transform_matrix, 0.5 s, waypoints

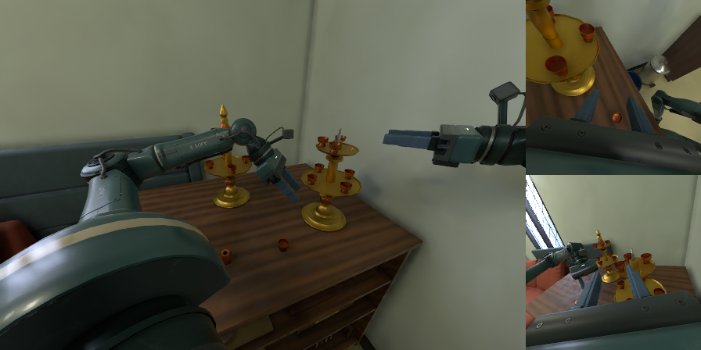R 562 167 341, -13 99 -8, 99 13 0, 44. L 423 315 184, 38 -57 -73, -83 -55 0, 49. Base. Head 49 27. Camera 90 69 445, 59 67 -46, 75 -66 0
right matrix: -0.008 0.992 -0.127 0.562 0.076 0.127 0.989 0.167 0.997 -0.001 -0.076 0.341; gripper: 0.044
left matrix: 0.407 -0.833 0.376 0.423 -0.607 -0.554 -0.570 0.315 0.682 0.004 -0.731 0.184; gripper: 0.049
base: 0.000 0.000 0.000
head: 0.849 0.479

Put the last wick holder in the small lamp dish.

right matrix: -0.008 0.992 -0.126 0.562 0.076 0.127 0.989 0.167 0.997 -0.001 -0.076 0.341
left matrix: 0.284 -0.941 0.183 0.374 -0.785 -0.338 -0.518 0.317 0.550 0.003 -0.835 0.071
